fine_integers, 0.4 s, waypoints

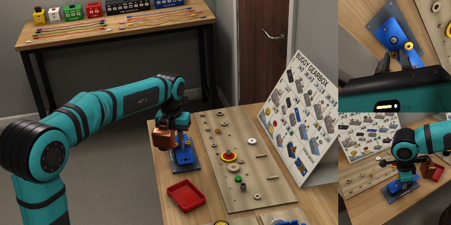R 652 -101 63, 0 0 -100, 9 -100 0, 27. Camera -428 -597 928, 77 36 -53, 37 -93 -10
65168,-10056,6335,31380,1386,-47,2670

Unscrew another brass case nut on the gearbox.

65178,-10036,6255,31354,1143,-35,0
